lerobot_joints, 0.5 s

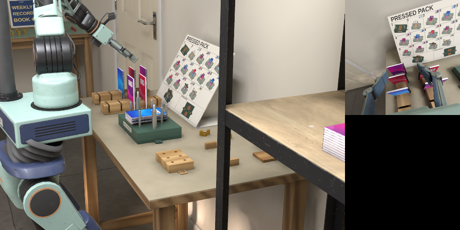R joints -77 43 -20 89 -50 44 106, 489 468 198, 74 -9 -66, -13 -99 0, 95. Torso joints 361. Camera -421 -1491 662, 47 82 -32, 87 -49 0
{"j1.pos": -76.8, "j2.pos": 43.2, "j3.pos": -20.0, "j4.pos": 88.7, "j5.pos": -49.6, "j6.pos": 43.5, "j7.pos": 106.4, "grip.pos": 69, "t1.pos": 361.4}

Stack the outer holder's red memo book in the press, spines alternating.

{"j1.pos": -82.2, "j2.pos": 54.2, "j3.pos": -24.6, "j4.pos": 81.6, "j5.pos": -54.7, "j6.pos": 45.5, "j7.pos": 116.7, "grip.pos": 69, "t1.pos": 361.4}
